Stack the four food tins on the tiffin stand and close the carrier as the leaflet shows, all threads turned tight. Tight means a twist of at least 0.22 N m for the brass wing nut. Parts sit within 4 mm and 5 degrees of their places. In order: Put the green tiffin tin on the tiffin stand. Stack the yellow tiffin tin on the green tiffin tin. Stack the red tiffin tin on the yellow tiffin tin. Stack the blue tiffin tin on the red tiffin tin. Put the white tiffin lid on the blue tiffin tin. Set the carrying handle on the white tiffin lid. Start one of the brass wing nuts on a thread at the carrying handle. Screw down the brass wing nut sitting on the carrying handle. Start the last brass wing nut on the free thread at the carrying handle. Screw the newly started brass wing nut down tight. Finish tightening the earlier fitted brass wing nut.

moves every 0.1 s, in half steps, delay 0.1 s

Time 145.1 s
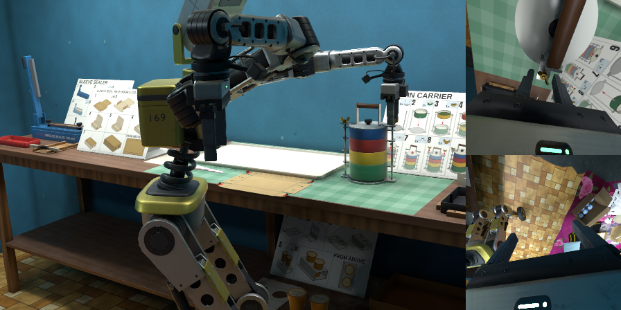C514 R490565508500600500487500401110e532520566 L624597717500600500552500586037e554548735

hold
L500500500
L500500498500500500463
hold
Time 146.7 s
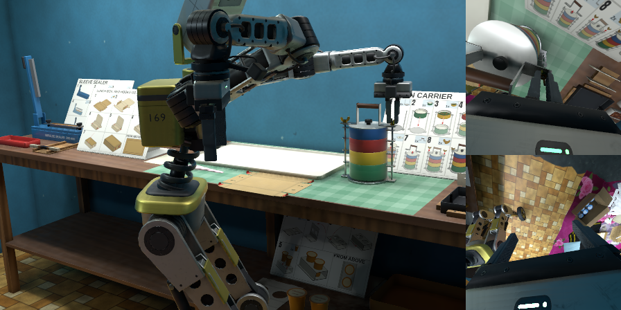C514 R490565508500600500487500401110e532520566 L624597717500600500586500448012e554549735

L500500500500622500500
L500500500500620500500
L500500500498620500500
L500500500498622500500
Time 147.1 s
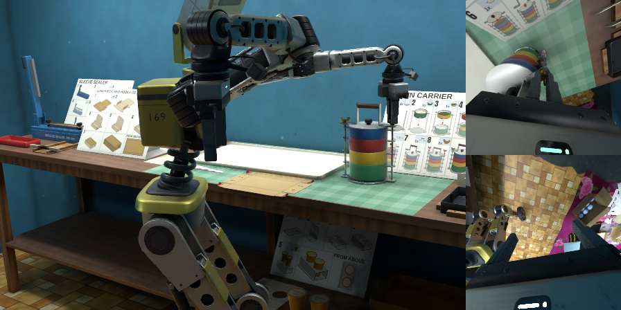C514 R490565508500600500487500401110e532520566 L624597717500600500514500401012e554548735

L500500500500622500500
L500500500500622500500
L500500500500622500500
L500500500500622500500
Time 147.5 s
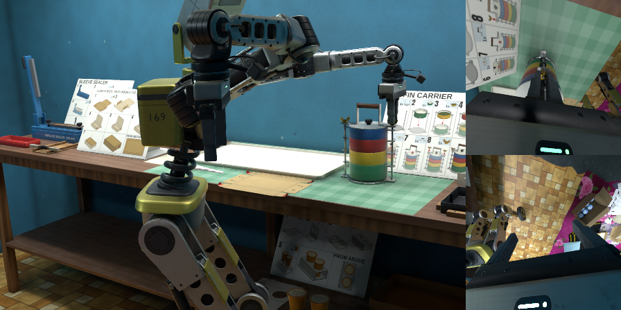C514 R490565508500600500487500401110e532520566 L624597717500600500432500427012e554549735

L500500500500610500500
L500500500498588500500
L500500500498574500500
L500500500500568500500
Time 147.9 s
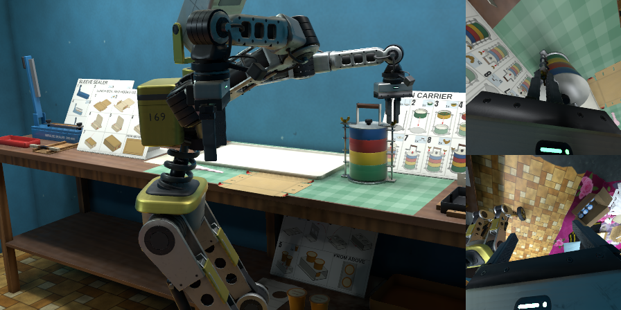C514 R490565508500600500487500401110e532520566 L624597717500600500400500502012e554549735

L500500500500554500500
L500500500500528500500
hold
hold
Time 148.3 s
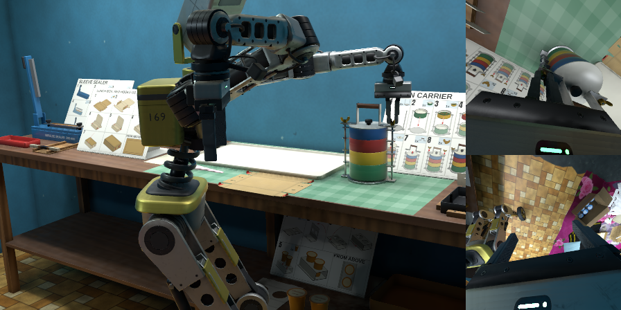C514 R490565508500600500487500401110e532520566 L624597717500600500405500531012e554549735

L500500500500510500500
L500500500500516500500
L500500500500512500500
hold
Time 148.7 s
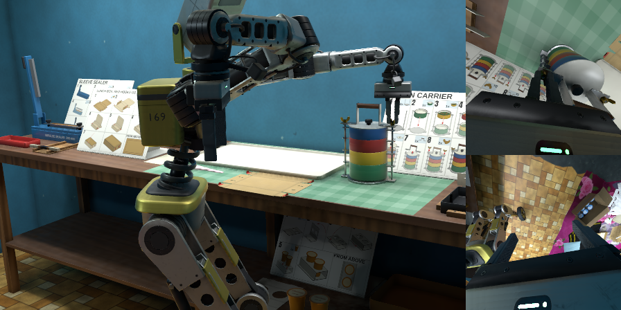C514 R490565508500600500487500401110e532520566 L624597717500600500407500537012e554549735

hold
L500500500500528500500
L500500500500552500500
L500500500500542500500
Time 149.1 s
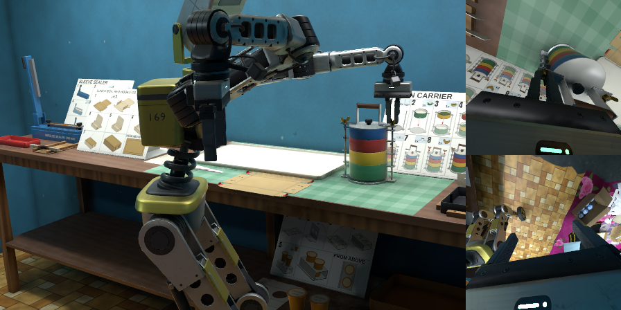C514 R490565508500600500487500401110e532520566 L624597717500600500410500544013e554549735

hold
L502500500500504500500
hold
hold
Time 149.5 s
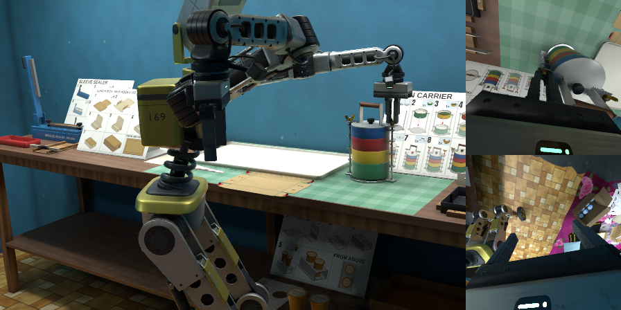C514 R490565508500600500487500401110e532520566 L624597717500600500419500559012e555549735

L502500500500502498524
hold
L500500500
hold
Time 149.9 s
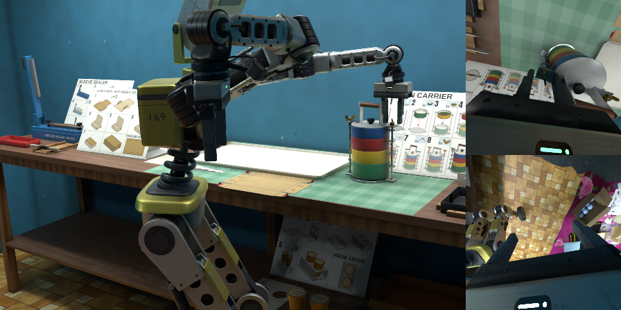C514 R490565508500600500487500401110e532520566 L624597717501600500420500560036e554549735

L500498500
L500480500
L498454500500494500500
L495424503500480500500
L492408508500460500500
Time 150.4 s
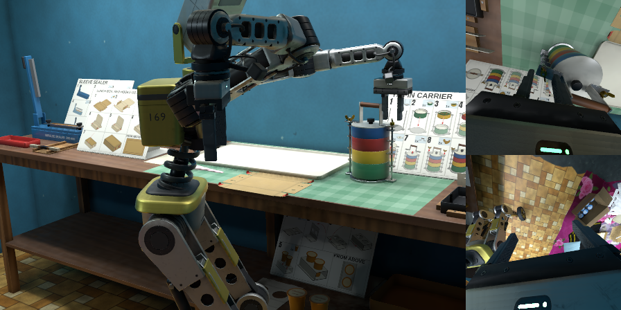C514 R490565508500600500487500401110e532520566 L624591717501600500418500557036e554545734

L484426515500430500500
L478458521500406502500
L477480525500394502500
L478490523500392500500e479492534
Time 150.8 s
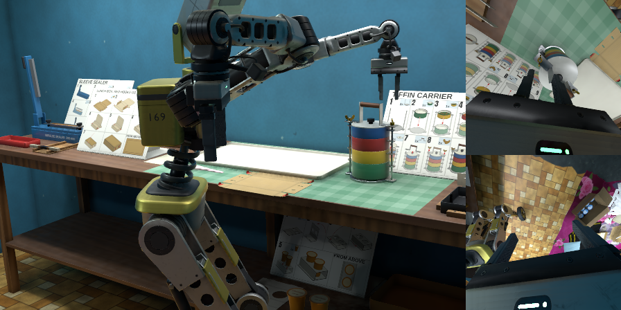C514 R490565508500600500487500401110e532520566 L621578720500600500401500515036e553540736

L476494523500392500500e477492535
L476494523500392500500
L476496523500392502500
L476498523500392500500
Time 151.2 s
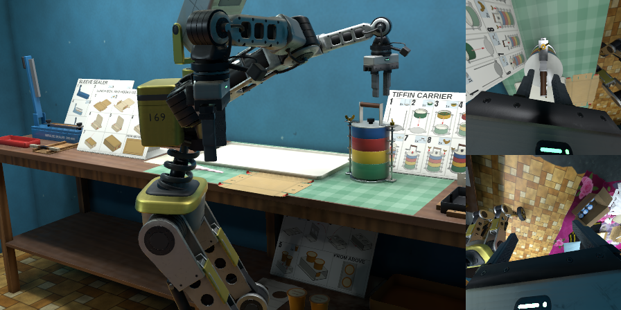C514 R490565508500600500487500401110e532520566 L616576725501600500421501439036e548539743

L477500525500392500500
L477500525500392500500
L476500523500392502500
L476500523500392500500
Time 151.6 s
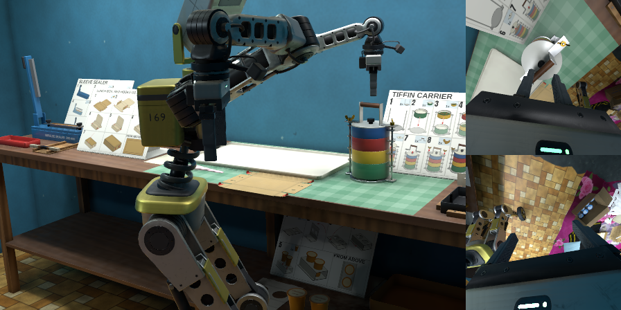C514 R490565508500600500487500401110e532520566 L611575730501600500488500401036e544540750

L478500523500392500500
L478500523500392500500
L476502523500392502500
L476504523500392502500e476500523
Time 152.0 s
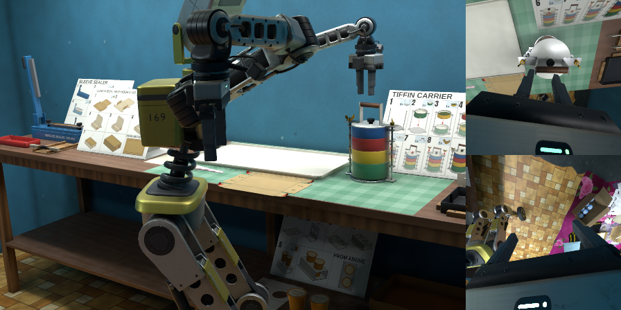C514 R490565508500600500487500401110e532520566 L606576735501600500563500422036e539541755

L476506523500392500500e473502524
L476510523500394500500e476504523
L478524523500396500500
L480538522500400500500
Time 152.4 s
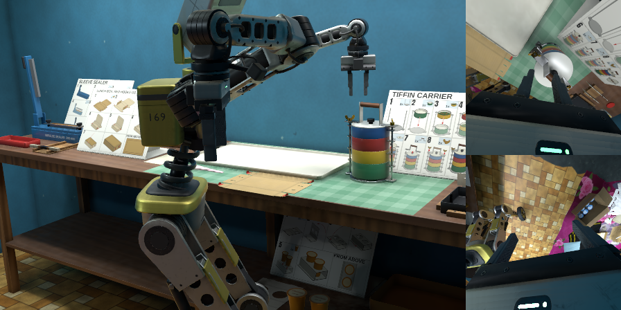C514 R490565508500600500487500401110e532520566 L601577740501600500600499491036e534542760

L481550520500414502500
L484552515500430502500
L489542510500450500500
L494528507500468500500
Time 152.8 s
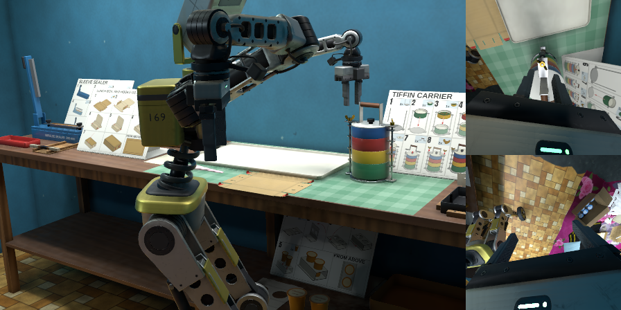C514 R490565508500600500487500401110e532520566 L596588745500600500583500556036e528547766

L497512503
L500504500500496500500
L500500500
hold
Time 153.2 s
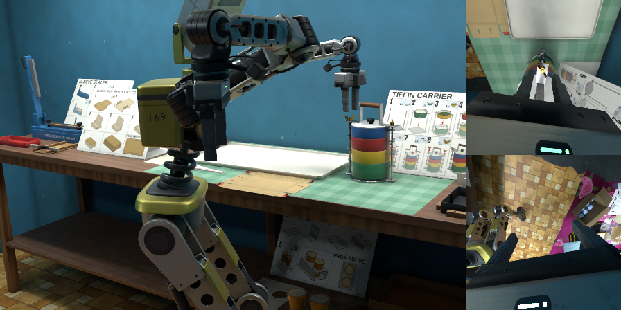C514 R490565508500600500487500401110e532520566 L596590745500600500577500564036e528547766

hold
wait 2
L499510498
L497520497
L496526499
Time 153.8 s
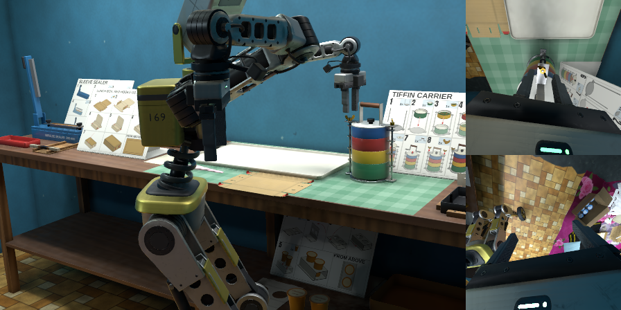C514 R490565508500600500487500401110e532520566 L596592745500600500577500564036e528548766

L498526500
L500522500
L500516500
hold
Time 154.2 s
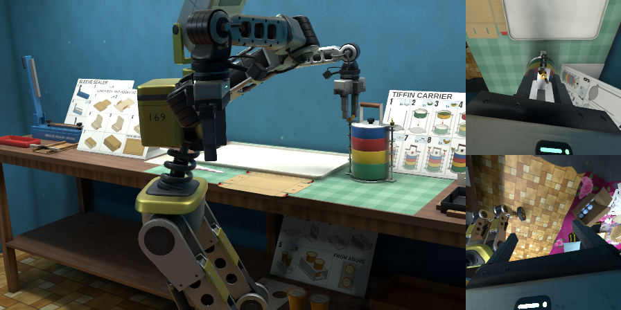C514 R490565508500600500487500401110e532520566 L595596745500600500577500564036e527549767

L500504500498500501464
hold
L500500500500500500500
hold
